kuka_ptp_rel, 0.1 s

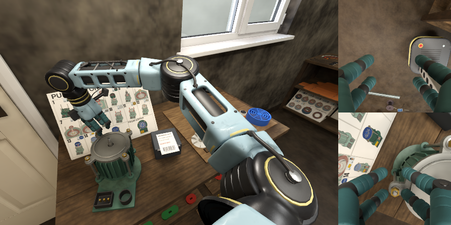R joints 107 29 -105 73 98 -94 -144, 567 -204 192, 2 -17 -99, -100 -9 0, 18, tips 18 -17 131, 19 17 131, -19 17 131, -19 -18 131. L joints 129 102 -101 128 -79 115 -60, 303 401 241, 0 0 -100, 0 -100 0, 56, tips 19 36 131, 19 -36 131, -19 -37 131, -19 36 131. Torso joints 620. Base. Head -49 37. Camera 109 -64 574, 52 -60 -61, -76 -65 0

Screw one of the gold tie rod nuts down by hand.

R: PTP_REL {A1 -0.27, A2 -0.04, A3 0.12, A4 -0.26, A5 -0.17, A6 0.17, A7 -1.11}
R: GRIP(18.6)
L: GRIP(56.2)
